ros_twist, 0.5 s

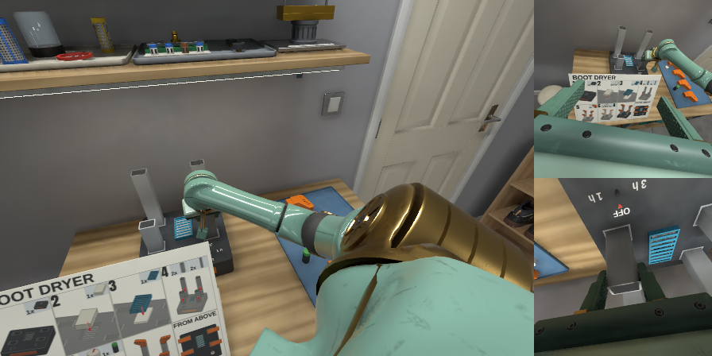R 515 -440 165, 38 -32 -87, 64 76 0, 44. L 397 37 505, 45 -69 -57, -83 -56 3, 110. Base. Head -58 36. Camera 75 -75 703, 42 -69 -59, -85 -52 0

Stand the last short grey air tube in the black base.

right_twist: {linear: {x: -0.002, y: 0.000, z: -0.025}, angular: {x: 0.00, y: 0.00, z: 0.00}}
right_gripper: {position: 0.034}
left_twist: {linear: {x: 0.000, y: 0.000, z: 0.000}, angular: {x: 0.00, y: 0.00, z: 0.00}}
left_gripper: {position: 0.110}
cmd_vel: {linear: {x: 0.000, y: 0.000}, angular: {z: 0.000}}
head: {pan: 0.00, tilt: 0.00}
